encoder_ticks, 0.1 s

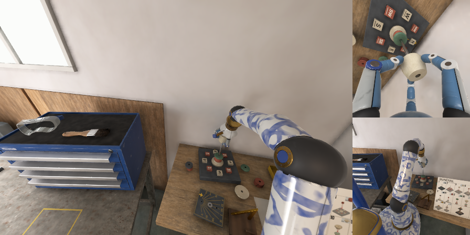R joints 16 27 25 86 -14 48 4, 645 22 259, 37 4 -93, 92 12 38, 47, tips 0 -27 145, 28 16 146, -32 17 146. Torso joints 574. Base. Camera 27 171 771, 82 19 -53, 23 -97 0
2231,2353,2327,3026,1893,2592,2093,47,0,-27,145,28,16,146,-32,17,146,574,0,0,2048

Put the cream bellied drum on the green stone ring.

2236,2392,2333,3077,1848,2507,2128,33,0,-1,132,-8,-2,125,6,-3,125,575,0,0,2048
